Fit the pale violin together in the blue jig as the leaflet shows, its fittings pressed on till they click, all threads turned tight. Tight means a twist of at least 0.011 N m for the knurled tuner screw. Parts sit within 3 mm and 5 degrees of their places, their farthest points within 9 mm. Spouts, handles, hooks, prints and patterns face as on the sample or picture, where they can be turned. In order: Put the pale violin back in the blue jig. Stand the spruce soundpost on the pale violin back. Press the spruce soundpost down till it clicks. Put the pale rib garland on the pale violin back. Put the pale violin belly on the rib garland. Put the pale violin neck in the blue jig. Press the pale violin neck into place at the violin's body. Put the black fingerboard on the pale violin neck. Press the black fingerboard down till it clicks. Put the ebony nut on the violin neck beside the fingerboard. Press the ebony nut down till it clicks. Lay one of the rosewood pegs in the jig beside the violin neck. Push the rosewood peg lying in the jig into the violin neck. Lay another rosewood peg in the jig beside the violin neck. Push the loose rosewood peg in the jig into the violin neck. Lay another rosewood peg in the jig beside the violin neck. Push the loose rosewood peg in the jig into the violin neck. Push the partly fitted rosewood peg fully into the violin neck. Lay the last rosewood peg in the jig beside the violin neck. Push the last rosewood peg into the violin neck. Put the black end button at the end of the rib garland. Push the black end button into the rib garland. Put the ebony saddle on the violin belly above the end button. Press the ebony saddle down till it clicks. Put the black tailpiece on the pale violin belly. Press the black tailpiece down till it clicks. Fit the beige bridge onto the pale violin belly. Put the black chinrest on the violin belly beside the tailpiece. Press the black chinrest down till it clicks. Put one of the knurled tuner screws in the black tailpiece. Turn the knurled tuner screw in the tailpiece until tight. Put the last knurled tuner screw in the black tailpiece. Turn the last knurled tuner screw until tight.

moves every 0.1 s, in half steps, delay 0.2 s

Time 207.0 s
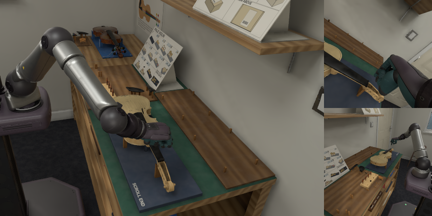C531 R511656440527594520587468536000t521544581i517548624m506543574r490540566l478539560e419583475

Rt495454540i504548500m499542546
Rt496449524m499553535l501500500
Rt498463506i504524496m501547515
Rt499483498i504515496m502526502
hold
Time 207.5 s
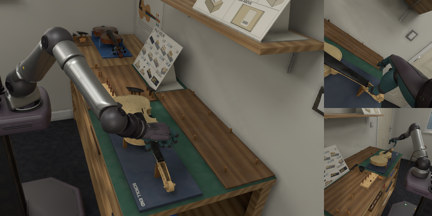C531 R511656440527594520587467536086t516495624i520596627m505595626r490540566l478539560e419583475

hold
R496496502
Rt500499500e502508507
Re501514508
Re498524509
Re494528508
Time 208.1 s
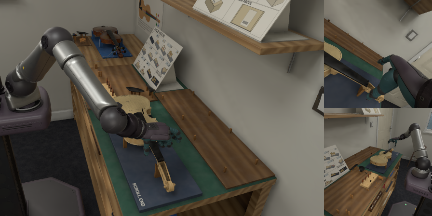C531 R511656440527594520587467536096t515488623i523603625m506606625r490540566l479539560e419584476

Re492534507
Re492534507
Re493532505
R497498500e495526503
Re496520502
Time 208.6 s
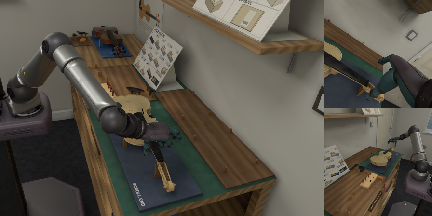C531 R511656440527594520587467536096t515488623i523603625m506606625r490540566l479539560e418590477

hold
R497498500
hold
hold
R493490512498500499500t500511501i500491500m500489500
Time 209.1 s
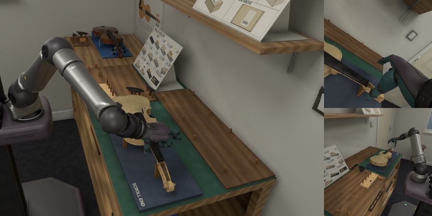C531 R511656440527594520587468536096t515488623i523603625m506606625r490540566l479539560e417592478

R487480523496500499500t500512501i500489500m500488500
R477466548491500498500t500514501i500490500m500488500
R465460569487502497500i501490500m500488500
R455462597483502496500i501489500m500488500
R443470619480502497500t500503498i500490500m500488500
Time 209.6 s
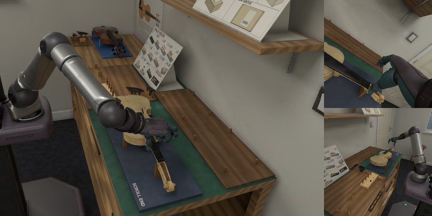C531 R509652445528595517587468537071t515504626i523590626m506590625r490540566l479539560e413586483

R437482632477502497500t500509500i500489500m500488500
R432490638475502496500t500511500i500488500m500488500
R431496640474502497500t500511500i500487500m500488500
R431500640474502497500t500510500i500493500m500495500
R433500641474502497500t500511500i500494500m500495500
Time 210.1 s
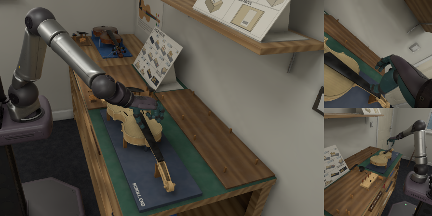C531 R498648470531595501587472540040t515515625i524570626m506570625r490540566l479539560e393572501

R431500640475504496500t500511500m500496500
R431500640475504496500t500502499i500496499m500497499l500500499
R434500637475502496500t500505499i499496499m500495499r500500497l501500498
R443500619477502497500t500502500i500499500m500499500r500501500l500501500
R454500596480502497500t500507499i500498500m500498500r500501499l500501499
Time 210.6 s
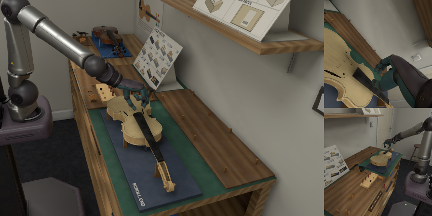C531 R485648497532593484588477543022t515526624i524563625m506564625r490540565l479539559e368567510

R462498582485502496500t500507498i500498499m500498499r500500497l500500497
R465498575487500497500t499500500i500502500m500501500r500500501l500500501
R465496575488500496500t500497501l500500502e462500518
R467498573485502496500r500500502l500500502e466502529
R465500575487502497500r500500501
